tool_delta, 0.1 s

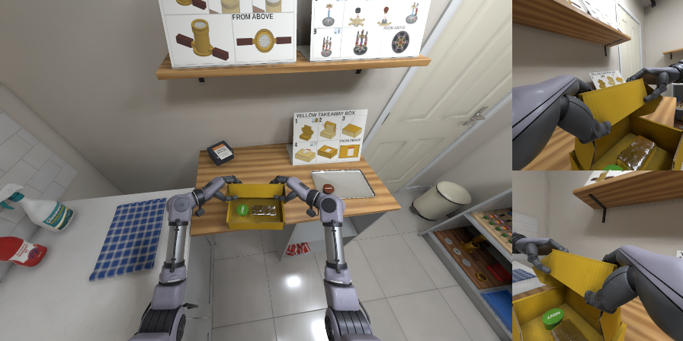R 80 595 388, -73 67 15, -33 -53 78, 35, tips 22 31 123, 24 83 125, 5 77 126, -13 74 122, -32 68 109. L -83 595 388, 73 67 14, -34 53 -78, 38, tips 22 -29 123, 24 -84 126, 5 -78 126, -13 -74 122, -32 -68 110. Base. Head 0 50. Camera 769, 0 76 65, 100 0 0

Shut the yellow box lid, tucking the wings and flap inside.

R499466520497496489488t494502499i499484499m500493499r500499500l500501500 L498533519504497511488t494497499i499517499m500508499r500501500l500500500
